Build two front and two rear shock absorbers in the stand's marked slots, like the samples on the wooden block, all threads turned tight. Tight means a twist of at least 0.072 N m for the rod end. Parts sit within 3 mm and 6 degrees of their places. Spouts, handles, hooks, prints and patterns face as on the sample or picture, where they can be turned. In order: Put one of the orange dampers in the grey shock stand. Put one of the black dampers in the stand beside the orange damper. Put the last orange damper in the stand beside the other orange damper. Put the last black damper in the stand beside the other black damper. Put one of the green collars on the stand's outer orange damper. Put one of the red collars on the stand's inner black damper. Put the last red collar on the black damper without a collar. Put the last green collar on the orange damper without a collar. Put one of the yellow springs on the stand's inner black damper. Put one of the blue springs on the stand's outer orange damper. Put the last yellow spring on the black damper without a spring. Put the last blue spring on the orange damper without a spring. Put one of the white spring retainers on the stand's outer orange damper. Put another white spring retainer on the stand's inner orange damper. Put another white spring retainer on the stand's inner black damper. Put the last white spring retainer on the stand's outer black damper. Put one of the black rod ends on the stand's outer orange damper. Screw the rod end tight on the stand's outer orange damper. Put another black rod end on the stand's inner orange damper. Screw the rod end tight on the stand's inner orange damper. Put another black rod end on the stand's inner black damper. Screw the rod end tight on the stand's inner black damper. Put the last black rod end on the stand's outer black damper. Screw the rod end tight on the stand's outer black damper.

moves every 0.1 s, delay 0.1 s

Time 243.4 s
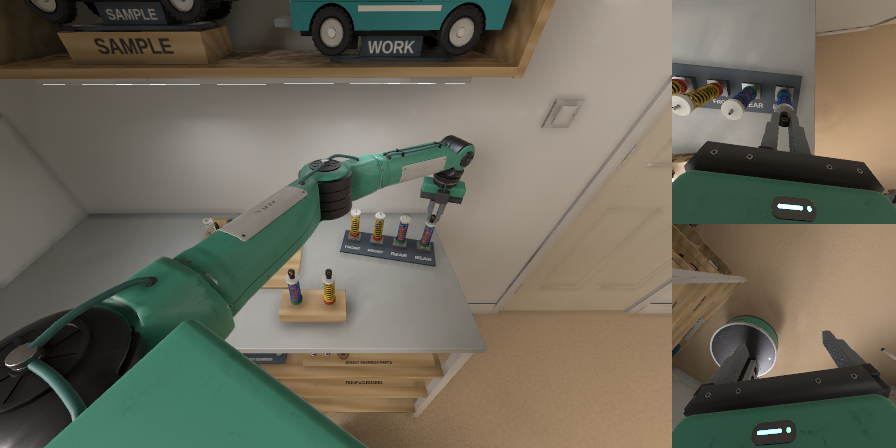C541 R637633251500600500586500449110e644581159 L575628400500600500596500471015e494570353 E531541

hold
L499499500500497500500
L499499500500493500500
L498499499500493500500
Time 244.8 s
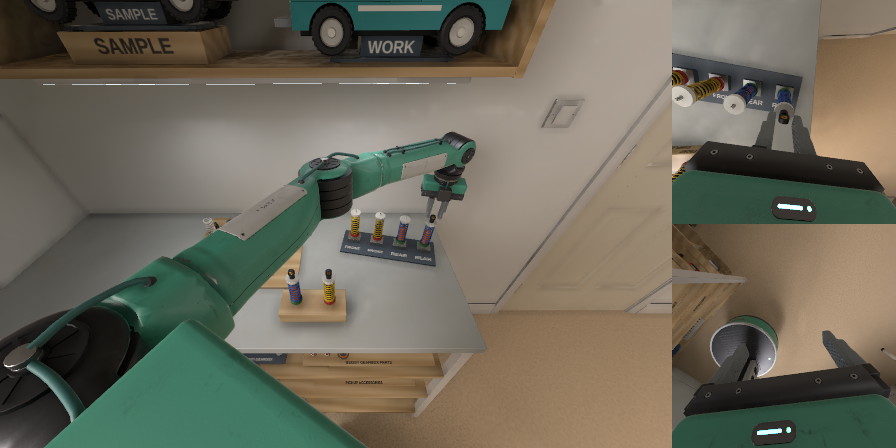C541 R637633251500600500586500449110e644581159 L574624400500600500598500479025e492568354 E531541

L463491501500486500500e461497517
L450498501500481500500e446502519
L438503502500477500500e435504518
L433505502499475500500
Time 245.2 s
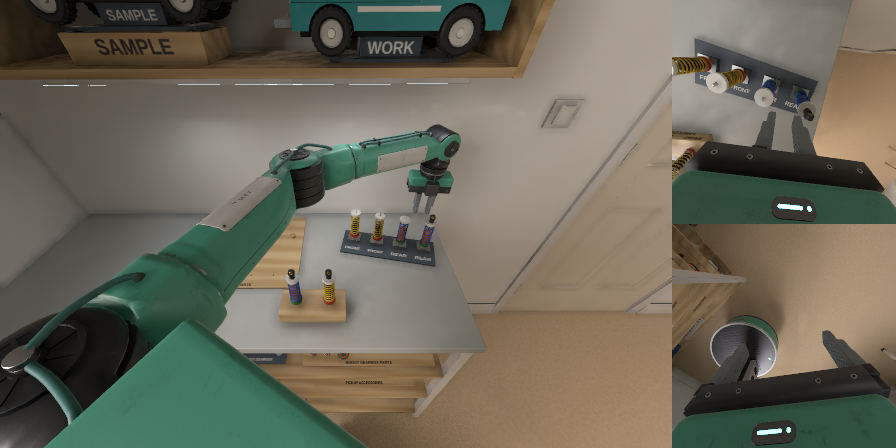C541 R637633251500600500586500449110e644582159 L558622401500600501600500501025e469568362 E531541

L430505502499474500500
L431505502499473500500
L430504503500473500500e436504499
L430504503500473500500e438502495
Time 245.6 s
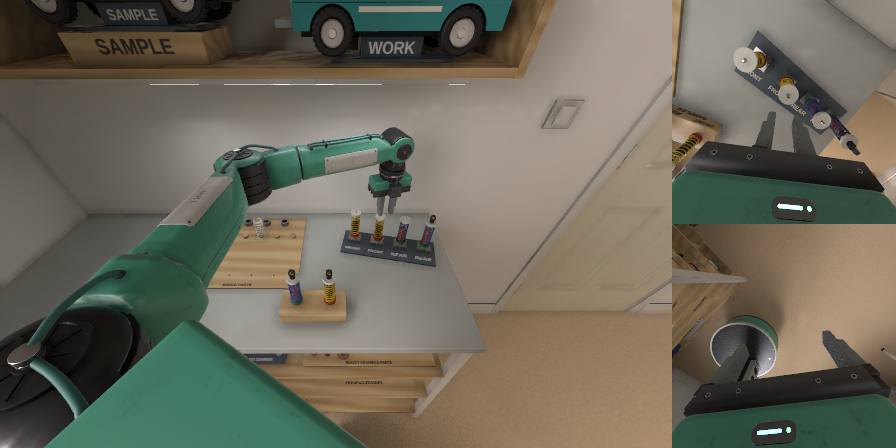C541 R638633251500600500586500449110e644581159 L530624402500600500592499539025e441570363 E531541

L430505502499473501500e441501491
L431505502499474501500e444499488
L431504502500474500500
L432504502500474500500
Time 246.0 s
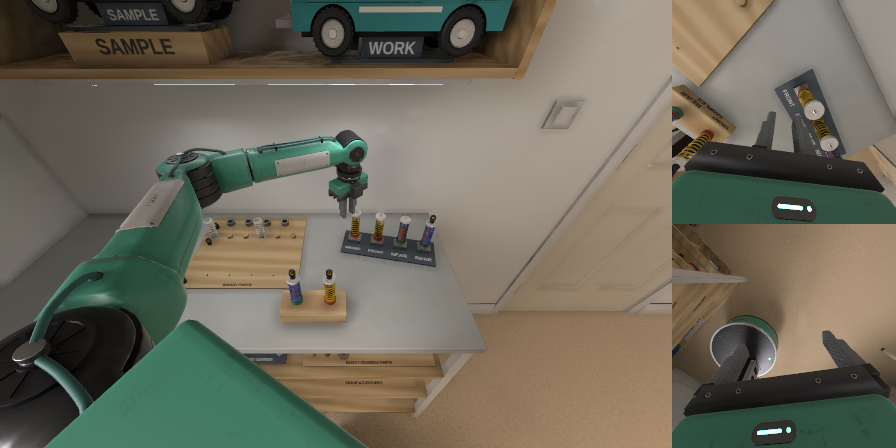C541 R638633251500600500586500449110e644582159 L501626403500600500571500571025e415570358 E531541

L432504502499474500500
L432504502499473500497
L432504502500473500500
L432504502500474501500
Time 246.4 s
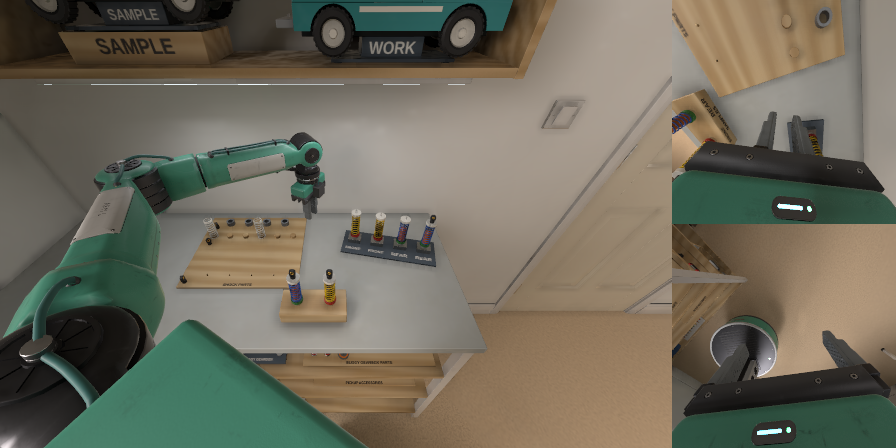C541 R638633251500600500586500449110e645582159 L473628404501600500538500592022e395570348 E531541

L431504502500474501500
L432504502500474500500e465491473
L433504502500474500500
L433504502500474500500
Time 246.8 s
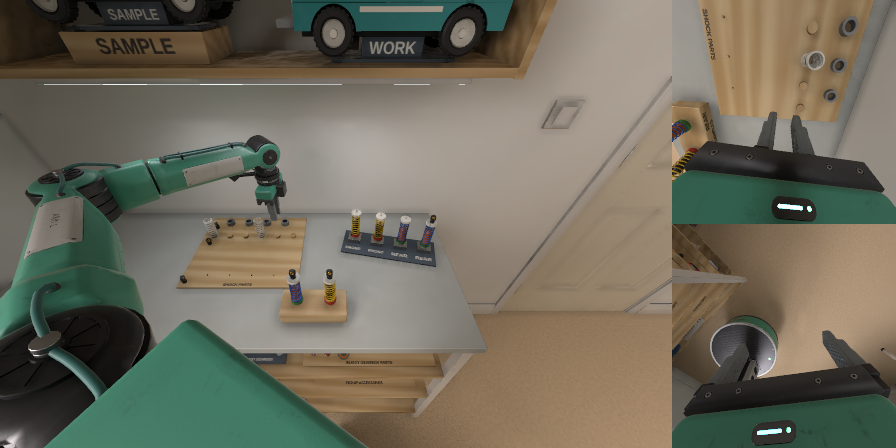C541 R638633252500600500586500449110e645582159 L445630405500600500501500600022e379566336 E531541

L433504502500474500500
L432504502500474501500
L432503503500474501500
L433504502500474500500
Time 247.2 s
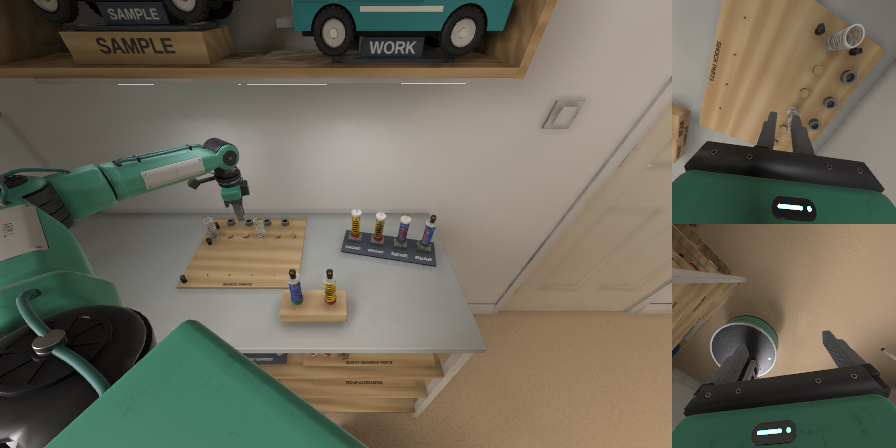C541 R638633252500600500586500449110e645582159 L416632407500600500463500593022e369564325 E531541

L437505502500475500500
L444509501500478501500
L458518501500484501500
L473528500501489500500
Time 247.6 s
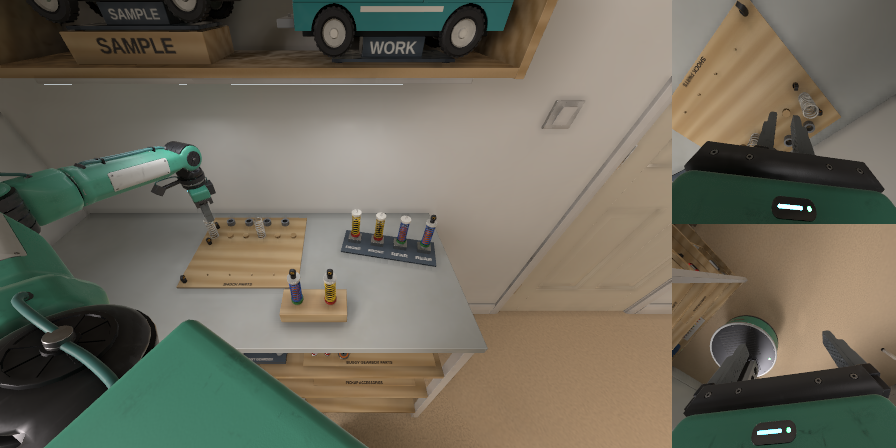C541 R638633252500600500586500449110e645582159 L391636408500600500434500575022e366562320 E531541

L488531500
L495529499
L500522498500500501500
L500513498
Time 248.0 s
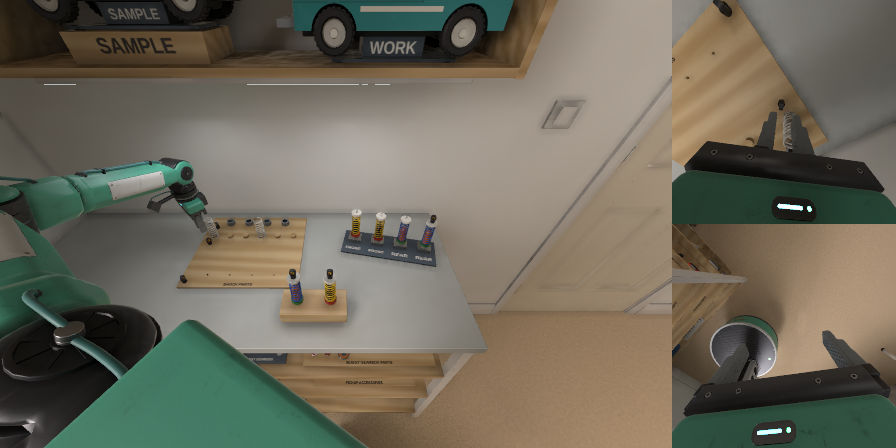C541 R638633252500600499586500449110e645582159 L386649408500600500429500570022e367564322 E531541

L501507499500500500500
hold
L500500499
hold
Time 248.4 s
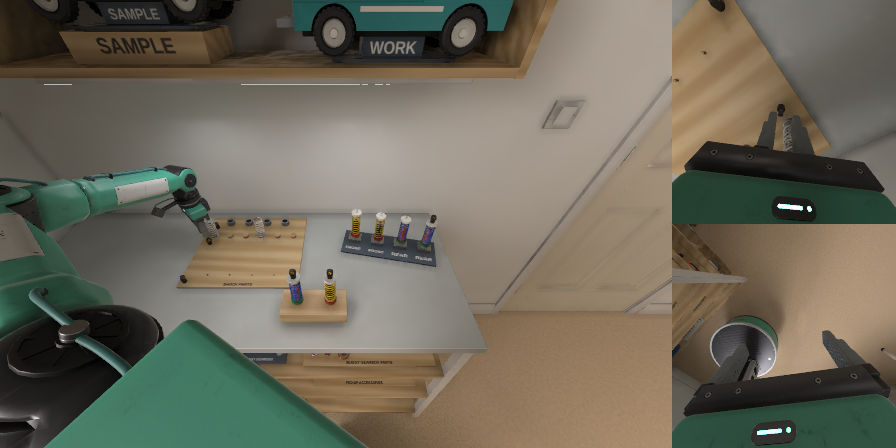C541 R638633252500600499586500449110e645582159 L386652408500600500429500570022e367564322 E531541

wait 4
L502498499
hold
hold
hold
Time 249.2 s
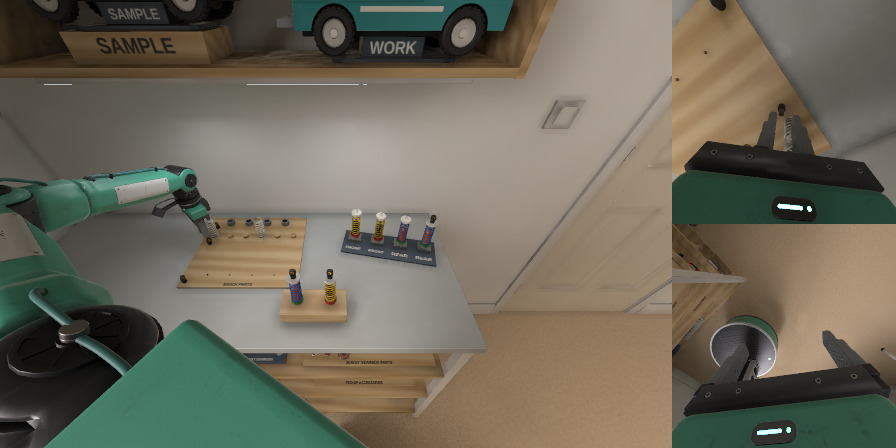C541 R638633252500600499586500449110e645582159 L386652408500600500429500570022e367564322 E531541

L503506498500499500500
L505512497
L504516497500499500500
L502516498
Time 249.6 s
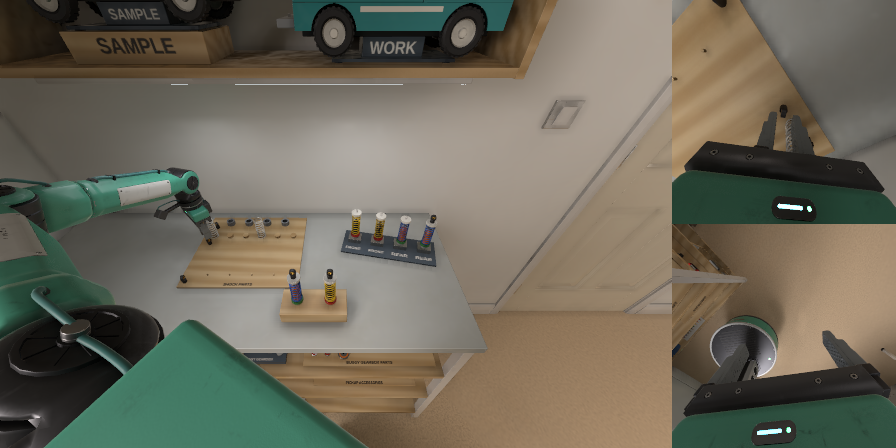C541 R638633252500600499586500449110e645582159 L388655407500600500428500570022e368565323 E531541

L501511499
L500506499
hold
hold
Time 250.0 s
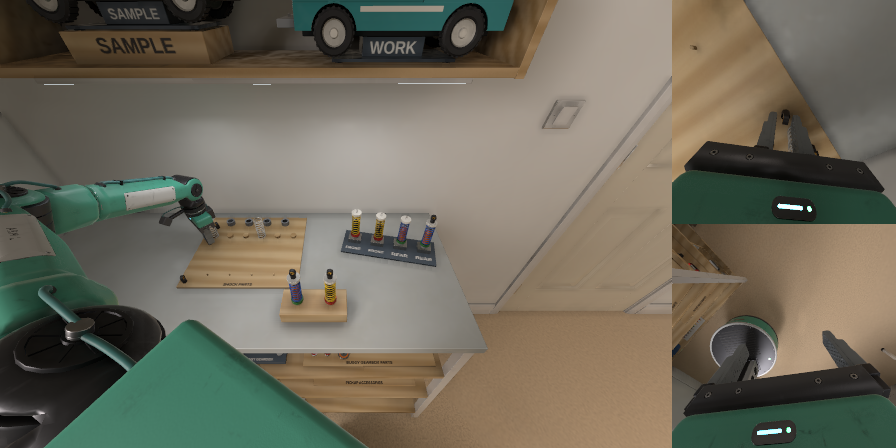C541 R638633252500600499586500449110e645582159 L388660407500600500428500569022e369567324 E531541

L500498499500500500478
hold
hold
hold
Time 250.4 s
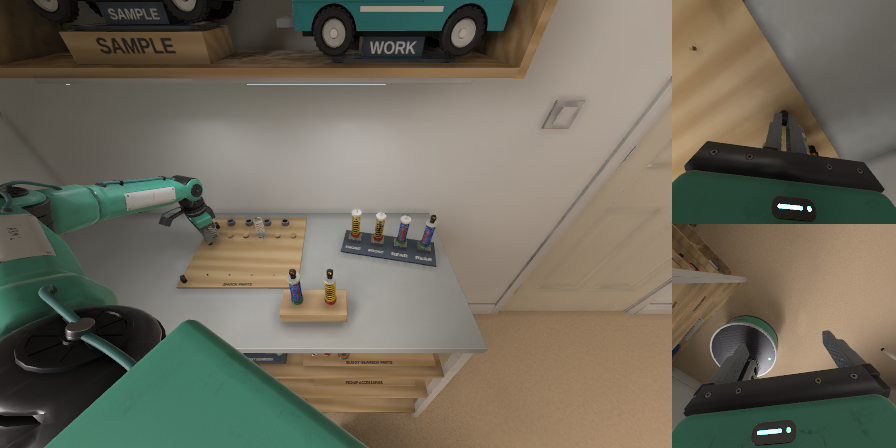C541 R638633252500600499586500449110e645582159 L388660407500600500428500569007e369567324 E531541

L500499499
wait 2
L500491499
L501481499
L503471499
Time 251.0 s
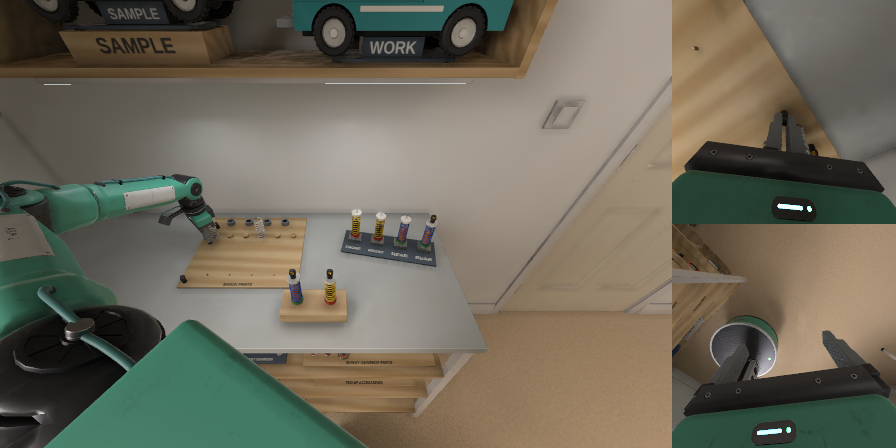C541 R638633252500600499586500449110e645582159 L388656407500600500428500569007e368566323 E531541

L509467499
L523471499500502500500
L538478499500504500500
L553483499500506500500
